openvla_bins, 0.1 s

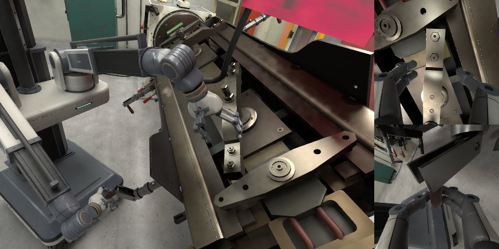R -318 301 851, 4 0 100, 50 86 -2, 15, tips 0 -18 145, 12 12 146, -12 16 147. L 103 31 589, 50 71 48, -83 25 50, 78, tips 0 48 146, 12 -47 146, -12 -47 146. Camera 1273, 16 -80 -58

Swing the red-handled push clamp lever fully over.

129 133 132 129 131 114 0 128 128 128 128 128 128 128 128 128 128 128 128 128 128 128 158 128 128 128 128 128 128 128 128 128
